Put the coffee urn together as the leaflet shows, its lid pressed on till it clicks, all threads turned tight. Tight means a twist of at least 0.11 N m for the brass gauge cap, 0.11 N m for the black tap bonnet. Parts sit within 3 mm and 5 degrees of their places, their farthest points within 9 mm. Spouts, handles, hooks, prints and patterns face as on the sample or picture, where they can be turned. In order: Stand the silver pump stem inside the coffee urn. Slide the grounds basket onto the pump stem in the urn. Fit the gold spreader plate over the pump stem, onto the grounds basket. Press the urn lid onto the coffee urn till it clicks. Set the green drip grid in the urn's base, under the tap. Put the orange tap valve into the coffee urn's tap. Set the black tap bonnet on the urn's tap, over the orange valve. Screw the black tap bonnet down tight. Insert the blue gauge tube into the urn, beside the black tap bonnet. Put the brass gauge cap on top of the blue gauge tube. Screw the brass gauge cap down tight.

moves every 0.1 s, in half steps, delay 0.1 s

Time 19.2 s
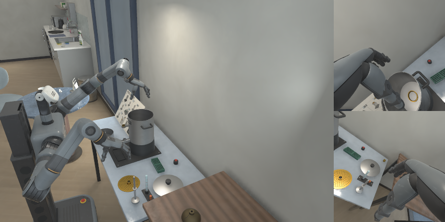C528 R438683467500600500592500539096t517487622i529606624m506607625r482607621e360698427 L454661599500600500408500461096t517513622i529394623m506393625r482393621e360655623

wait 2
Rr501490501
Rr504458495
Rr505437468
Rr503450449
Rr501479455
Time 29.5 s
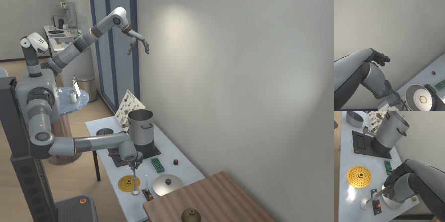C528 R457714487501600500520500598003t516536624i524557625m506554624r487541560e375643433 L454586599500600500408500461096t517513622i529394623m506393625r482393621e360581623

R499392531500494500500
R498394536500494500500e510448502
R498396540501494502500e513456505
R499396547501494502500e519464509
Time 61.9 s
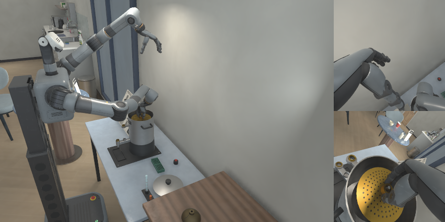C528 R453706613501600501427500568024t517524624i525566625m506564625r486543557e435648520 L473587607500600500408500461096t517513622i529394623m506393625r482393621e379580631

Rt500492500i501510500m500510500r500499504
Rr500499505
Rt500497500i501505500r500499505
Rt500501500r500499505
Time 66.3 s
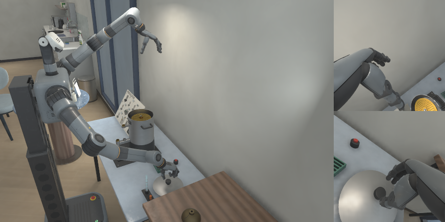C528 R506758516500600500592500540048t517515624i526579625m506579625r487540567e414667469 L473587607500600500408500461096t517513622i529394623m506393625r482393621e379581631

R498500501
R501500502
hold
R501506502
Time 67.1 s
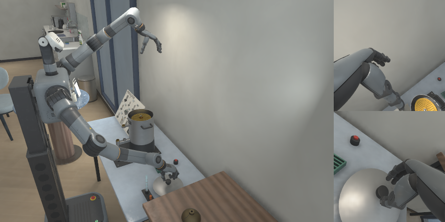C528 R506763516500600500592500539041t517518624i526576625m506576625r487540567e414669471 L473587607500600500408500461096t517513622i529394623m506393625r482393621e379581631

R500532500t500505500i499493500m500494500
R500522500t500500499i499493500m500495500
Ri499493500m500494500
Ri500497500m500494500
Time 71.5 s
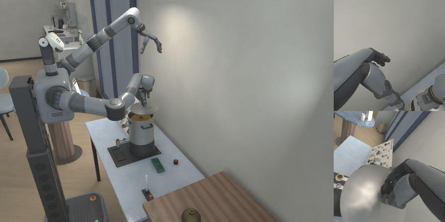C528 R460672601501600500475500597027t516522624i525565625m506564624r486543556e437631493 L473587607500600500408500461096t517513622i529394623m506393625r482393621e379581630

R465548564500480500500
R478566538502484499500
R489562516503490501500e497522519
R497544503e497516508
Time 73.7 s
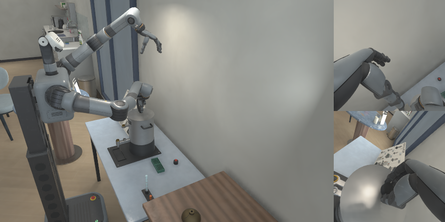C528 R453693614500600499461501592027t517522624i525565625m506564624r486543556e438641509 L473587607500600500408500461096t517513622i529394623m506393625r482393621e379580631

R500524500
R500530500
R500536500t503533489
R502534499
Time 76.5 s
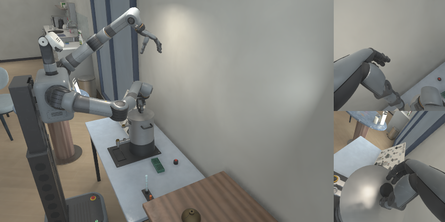C528 R453691614500600499461501592051t516513624i527580624m506580625r487540565e438641509 L473587607500600500408500461096t517513622i529394623m506393625r482393621e379580631

R502434495500506500500e507462490
R512426482500514500500e506456473
R521428464500520500500e503466462
R539452439498526501500e497476438
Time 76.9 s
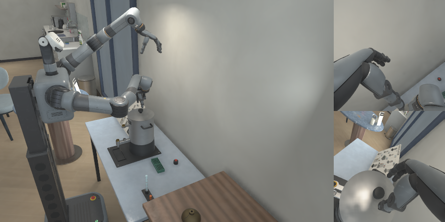C528 R454678612501600499466501594067t516505624i527588624m506589625r487540566e439634506 L473587607500600500408500461096t517513622i529394623m506393625r482393621e379580631

R552484420500530500500
R555516412501532502500
R554534415501534502500
R552548420500538500500
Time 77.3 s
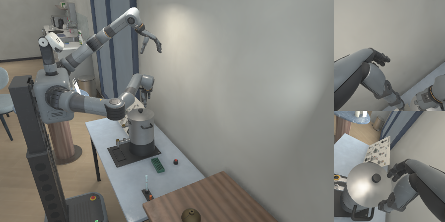C528 R463673597500600499487501599067t516505624i527588624m506589625r487540566e437631491 L473587607500600500408500461096t517513622i529394623m506393625r482393621e379581630

R547556424500538500500
R544564430500538500500
R542566436500538500500e478506455
R541570438498538501500
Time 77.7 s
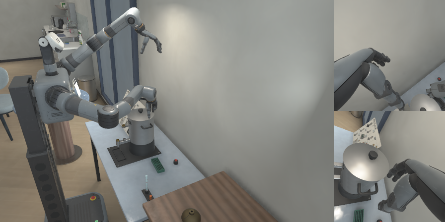C528 R474685581500600500515500599067t516505624i527588624m506589625r487540566e432634477 L473587607500600500408500461096t517513622i529394623m506393625r482393621e379581630

R538572442499538498500
R533578446499538498500
R531580451500538500500
R528584455500538500500
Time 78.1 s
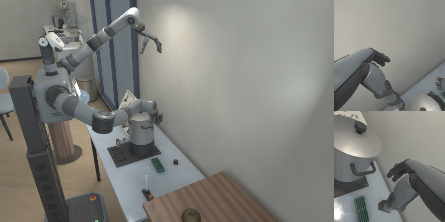C528 R482700568500600500542500591067t516505624i527588624m506589625r487540566e427637470 L473587607500600500408500461096t517513622i529394623m506393625r482393621e379581631

R525588458499538498500
R522594462499538498500
R522598466500538500500
R520604471502536499500
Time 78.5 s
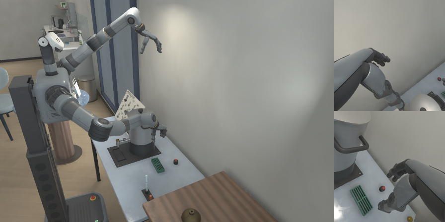C528 R488719559500600500566501575067t516505624i527588624m506589625r487540566e424647468 L473587607500600500408500461096t517513622i529394623m506393625r482393621e379581631

R515606476501536497500
R511608480499534498500
R510606487499532498500
R506602493499528498500e476568544
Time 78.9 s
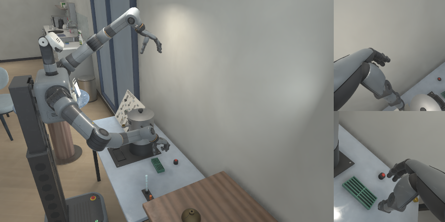C528 R491742553500600500583500556067t516505624i527588624m506589625r487540566e419663472 L473587607500600500408500461096t517513622i529394623m506393625r482393621e379581631

R503596497499522498500
R502572499500514500500
R500548500
R500522500
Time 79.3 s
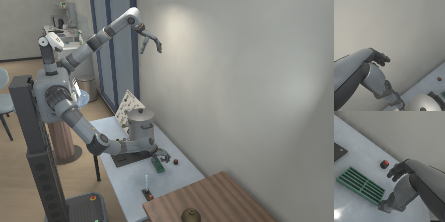C528 R492761552499600500591501541067t516505624i527588624m506589625r487540566e415675481 L473587607500600500408500461096t517513622i529394623m506393625r482393621e379580631

R499508498499500498500
hold
hold
R501514502
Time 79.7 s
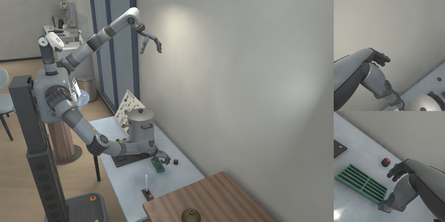C528 R492764551500600500591500541067t516505624i527588624m506589625r487540566e414677483 L473587607500600500408500461096t517513622i529394623m506393625r482393621e379580631

R501530502t501503500i500496500m500497500
R500538500t501505500i499494500m500495500
R500540500t500505500m500495500
R500536500t500505500i499495500m500495500
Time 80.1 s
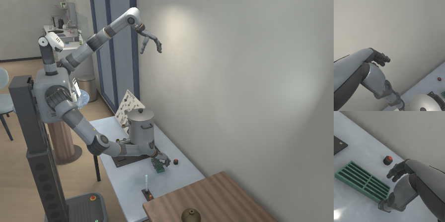C528 R492769552500600500591500541062t517508624i527585624m506586625r487540566e413679486 L473587607500600500408500461096t517513622i529394623m506393625r482393621e379580631

R500528500t500504500i500495500m500495500
R500514500t500504500i500495500m500495500
Rt500504500i500495500m500495500
Rt500499500i500501500m500495500
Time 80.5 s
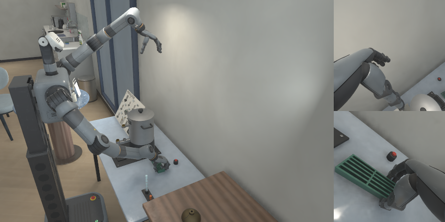C528 R492776552500600500591500541051t517512624i526579625m506580625r487540566e412682491 L473587607500600500408500461096t517513622i529394623m506393625r482393621e379580631

Rt500502500i500499500m500499500
Rt500508499i500497500m500498499r500500498
Rt501514498i500494499m500496498r500500497
R500498500t501514498m500494498r500500497
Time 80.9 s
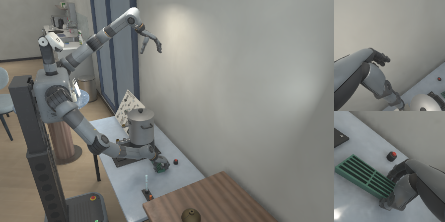C528 R492776552500600500591500541050t517512624i526578625m506578625r487540566e412682491 L473587607500600500408500461096t517513622i529394623m506393625r482393621e379580631

R500482500t501514498i499492499m500492498r500500497
R495462498t501513499r500500497
R477442493r500500497e501474438
R451432484500498500500m500493499r500500497e492468418
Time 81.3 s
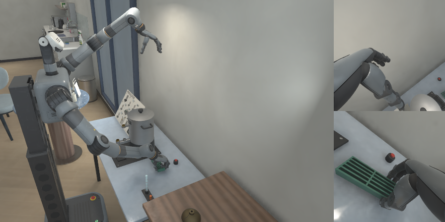C528 R492772552500600500591500541048t517514623i526578624m506578624r487540562e412680487 L473587607500600500408500461096t517513622i529394623m506393625r482393621e379580631

R427440478
R408454475501498502500t501514498r500501498
R395468476501498502500
R393478480500496500500
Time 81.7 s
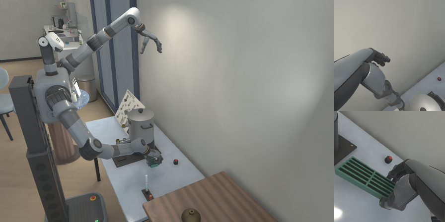C528 R478760547501600500591500542048t517513624i526577625m506577624r487541559e407675470 L473587607500600500408500461096t517513622i529394623m506393625r482393621e379581631

R391486485r500501498e452488447
R390490489501498502500
R388496495501498502500
R388500499501496502500
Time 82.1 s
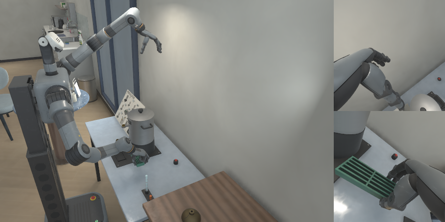C528 R455756544501600500590499543048t517514623i526577625m506577624r487542557e396673458 L473587607500600500408500461096t517513622i529394623m506393625r482393621e379580631

R389502505
R391504511e455510487
R393506519500496500500
R394508527
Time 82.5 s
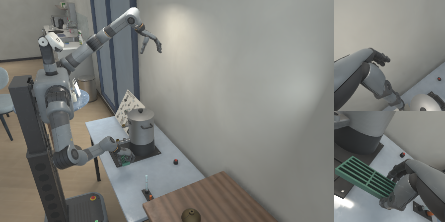C528 R431756545501600500589499545048t517514623i526577625m506577624r487542556e385675453 L473587607500600500408500461096t517513622i529394623m506393625r482393621e379580631

R397512539
R404516549499498503500
R419520564e472548545
R438522578500496500500e483552560
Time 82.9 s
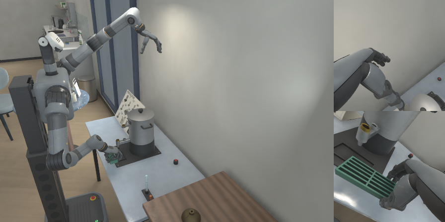C528 R409759553500600500588500547048t517514623i526577625m506577624r487542556e374682457 L473587607500600500408500461096t517513622i529394623m506393625r482393621e379580631

R477522580e497548567
R511522574e511540565
R538518556e523526553
R550516539
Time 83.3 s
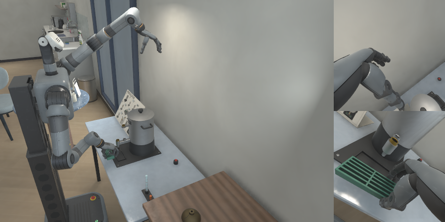C528 R403764569501600500588499548048t517514623i526577625m506577624r487542556e373692470 L472587607500600500408500461096t517513622i529394623m506393625r482393621e379580631

R555512530
R554512529
R546510525
R537508519
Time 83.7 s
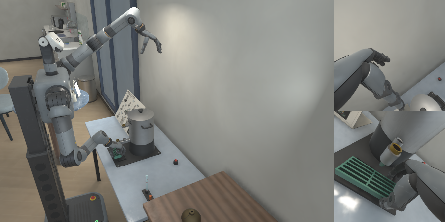C528 R414767577500600500588500548048t517514623i526577625m506577624r487542556e379695479 L473587607500600500408500461096t517513622i529394623m506393625r482393621e379580631

R520502511
hold
hold
R497500499
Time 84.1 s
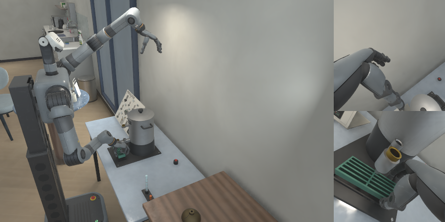C528 R419768579500600500588500548048t517514623i526577625m506577624r487542556e381696482 L473587607500600500408500461096t517513622i529394623m506393625r482393621e379580631

hold
R499504498505500502500
R499506498509500505500
R500508496510500507500
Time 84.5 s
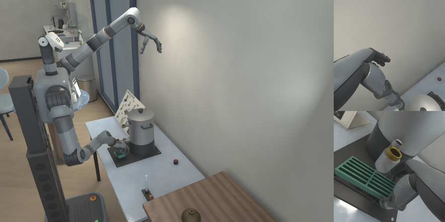C528 R419768579500600501588500548048t517514623i526577625m506577624r487542556e381695481 L473587607500600500408500461096t517513622i529394623m506393625r482393621e379580631

R501508497509500505500e506494489
R499508498506500504500
R500510500
R500512500
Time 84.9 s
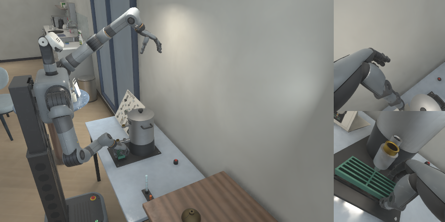C528 R419770579496600507588500548048t517514623i526577625m506577624r487542556e382695479 L473587607500600500408500461096t517513622i529394623m506393625r482393621e379580631

R500512500
R498510501
R500510500
hold
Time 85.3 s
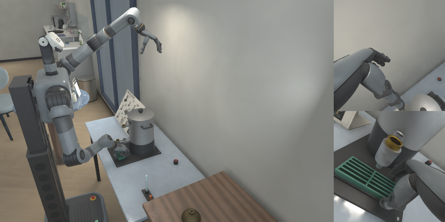C528 R419773579496600507588500548048t517513623i526577625m506577624r487542556e381695480 L473587607500600500408500461096t517513622i529394623m506393625r482393621e379580631

R497508499
hold
hold
R497506499t501507500i500497500m500497501
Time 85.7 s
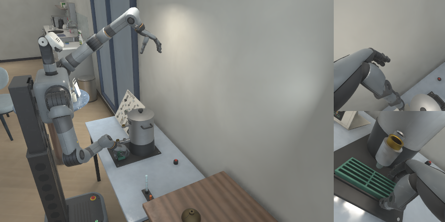C528 R419773579497600507588499548047t517513623i526577625m506577623r487542556e381695480 L472587607500600500408500461096t517513622i529394623m506393625r482393621e379580631

Rt500501500i500501500m500500501
Rt500499500m500501500
Rt500499500i500502500m500502500
Rt500499500i500502500m500503500
